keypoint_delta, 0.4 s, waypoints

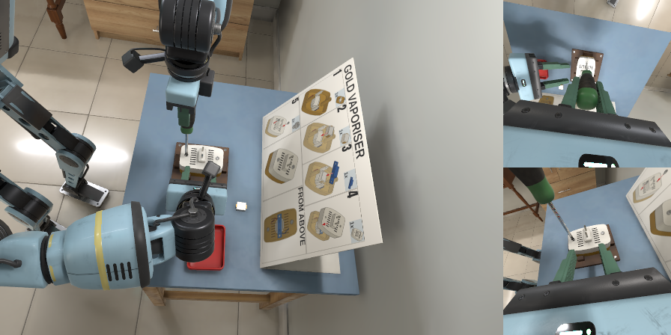R 5 664 332, 1 57 82, 100 1 -2, 42. L -31 538 399, 0 100 0, 10 0 100, 29. Camera 758, 16 87 47, 98 -18 0

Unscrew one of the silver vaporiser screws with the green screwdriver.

R501501499 L500502498481500466518500534
